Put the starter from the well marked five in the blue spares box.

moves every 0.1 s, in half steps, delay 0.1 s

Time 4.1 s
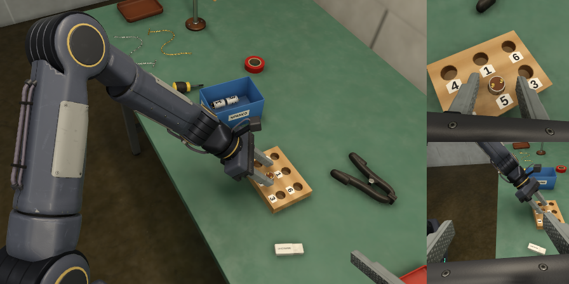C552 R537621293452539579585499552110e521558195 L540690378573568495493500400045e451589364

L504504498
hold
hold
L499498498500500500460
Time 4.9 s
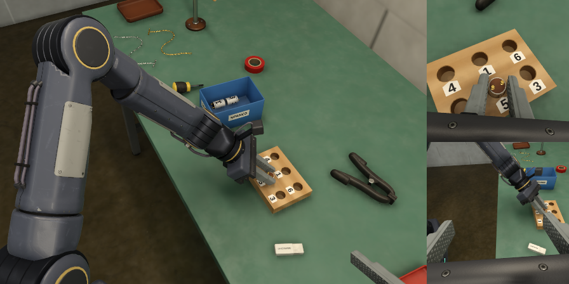C552 R537621293452539579585499552110e521558195 L541692377573568495493500400021e451591366

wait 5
L497488499
L497474499
L497452499
L495434504501498502500
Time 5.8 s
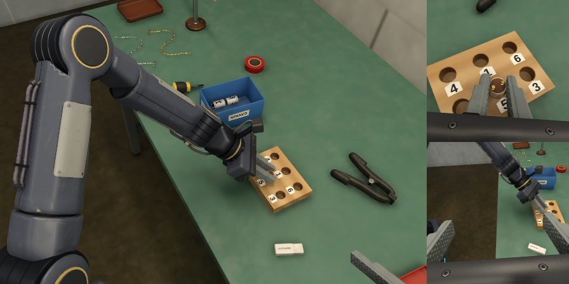C552 R537621293452539579585499552110e521558195 L541690378573568495493500400020e452589364

L485420529499492503500
L474420557500484504500
L463434584500478504500
L455450597500474504500
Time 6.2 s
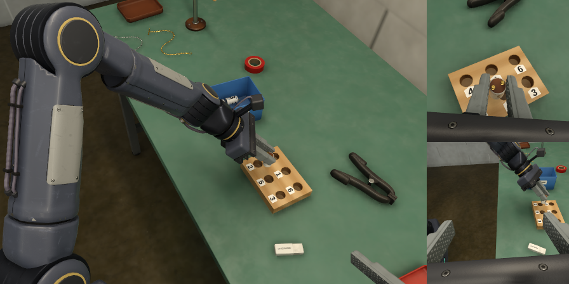C552 R537621292452539579585499552110e521558195 L539675383572569498499499400020e452578354

L452468605499472507500
L451476610499470507500
L451484607501470506500
L451490606501472506500
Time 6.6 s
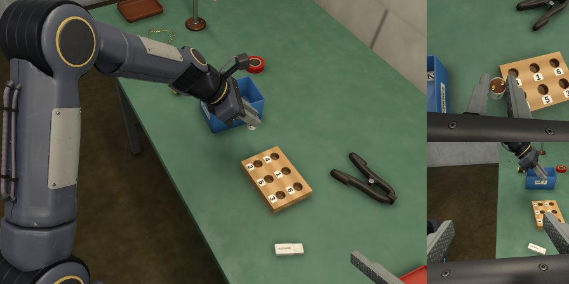C552 R537621293452539579585499552110e521558195 L531668402569572510515499401020e452575351

L455496597501476506500
L461502585500480504500
L467506571502484504500
L475510554501488502500
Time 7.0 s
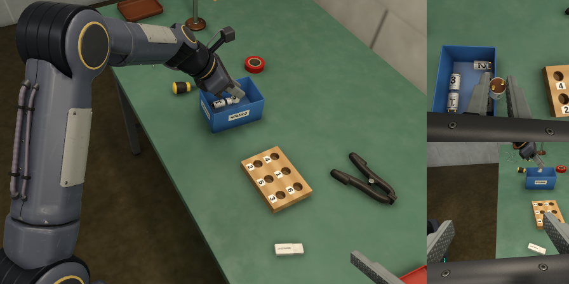C552 R537621293452539579585499552110e521558195 L522666423563575522533500406020e455578354

L487508533
L492508520500496500500
hold
hold
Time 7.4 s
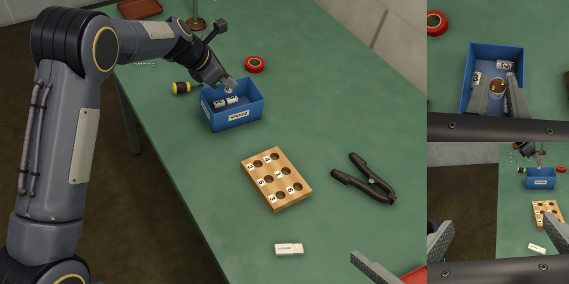C552 R537621293452539579585499552110e521558195 L517668434560575526540500408020e457582358

hold
hold
hold
L501498497
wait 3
L504510498500500504500
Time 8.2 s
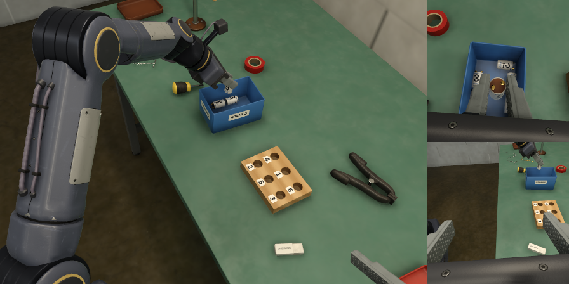C552 R537621293452539579585499552110e521558195 L518669434560576526540500408020e457583358

L507526501497502508500
L515550504494502516500
L517566507491502522500
L518570505492502521500
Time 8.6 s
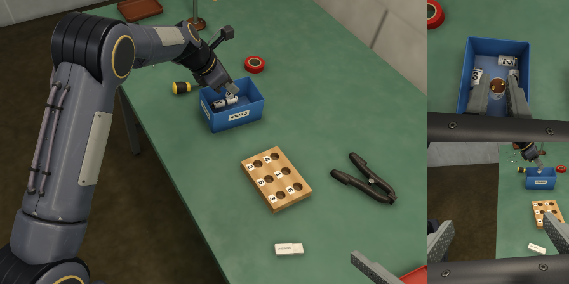C552 R537621293452539579585499552110e521558195 L520677435554581523539500408020e462586359

L513566505494502516500
L511554504497500508500
L508542503
L505526502
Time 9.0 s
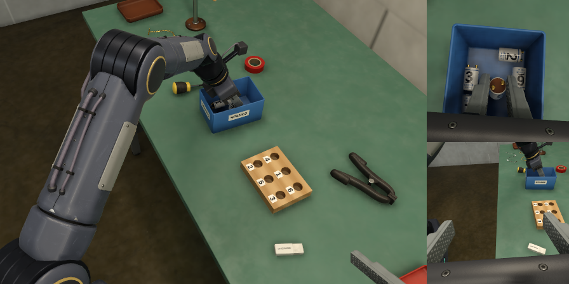C552 R537621293452539579585499552110e521558195 L523690436546587519538500408020e471596363

L502516499
hold
L499500498
hold
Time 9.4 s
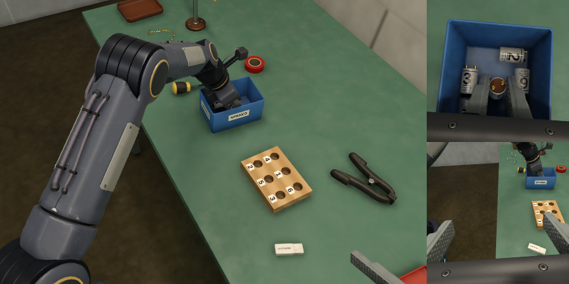C552 R537621293452539579585499552110e521558195 L523693437546587520539501408020e472599364

hold
L499498498500500500513
hold
hold
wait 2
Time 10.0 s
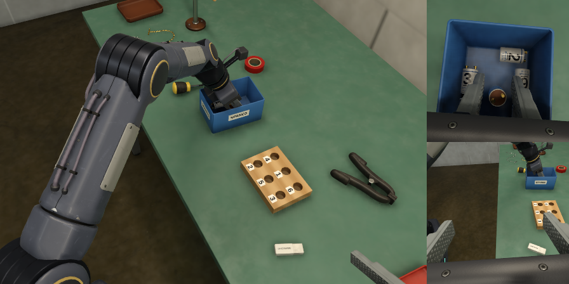C552 R537621293452539579585499552110e521558195 L523693437546587520539501408033e472599364

hold
L499496498
L498486496
L493472494
L487448491
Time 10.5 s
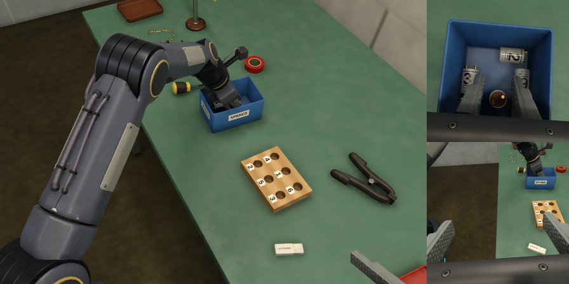C552 R537621293452539579585499552110e521558195 L523692437546587520539500408033e472598364

L480426490501500497540
L474410488504500489540
L469406486507500481540
L469416486508500479540
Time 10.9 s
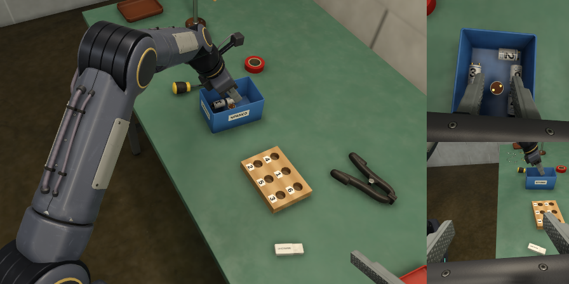C552 R537621293452539579585499552110e521558195 L520679435549585521539500408035e467589360

L469426486508500480540
L474440488507500486540
L479454488504500489537
L487468491501502493500
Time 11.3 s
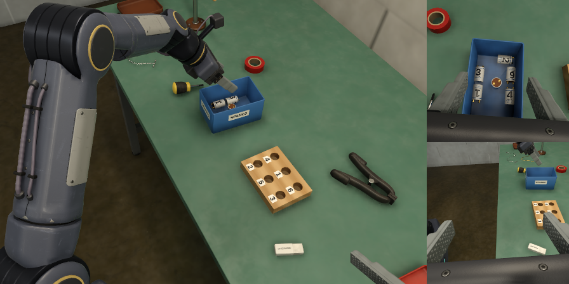C552 R537621293452539579585499552110e521558195 L513664433559577525539500408074e455579355

L488482494
L494490496501500497500
hold
L499498498500500500500
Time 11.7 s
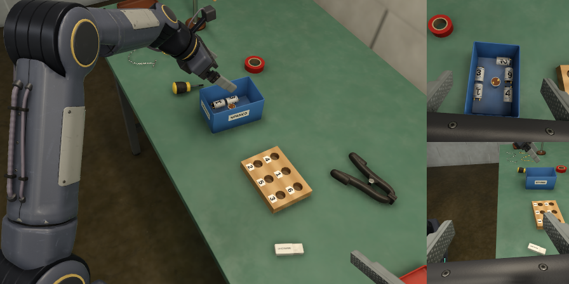C552 R537621293452539579585499552110e521558195 L511659432562575525538500408110e452576353

hold
hold
hold
hold
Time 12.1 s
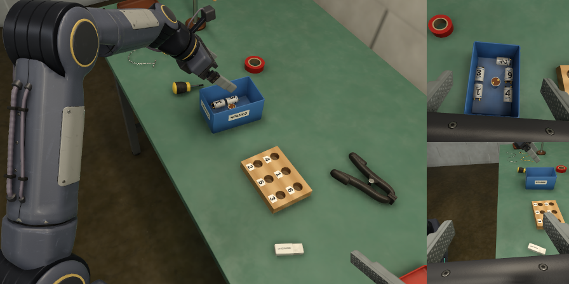C552 R537621293452539579585499552110e521558195 L511659432562574525538500408110e452577353

hold
hold
hold
hold
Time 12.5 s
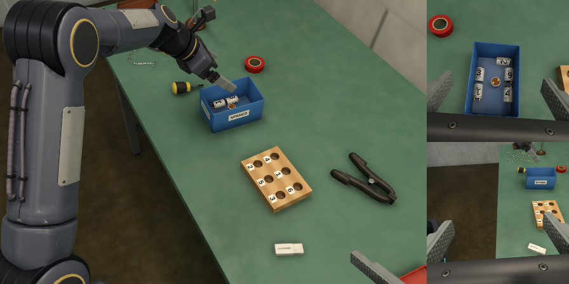C552 R537621293452539579585499552110e521558195 L511659432562574525538500408110e452577353

hold
hold
hold
hold
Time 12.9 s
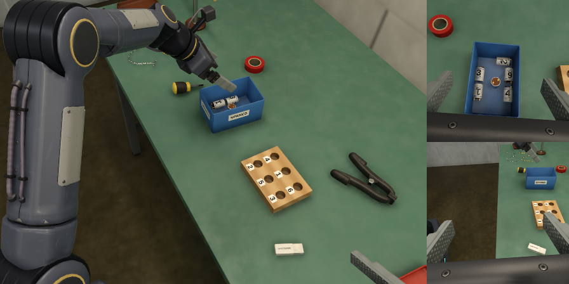C552 R537621293452539579585499552110e521558195 L511659432562574525538500408110e452577353

done
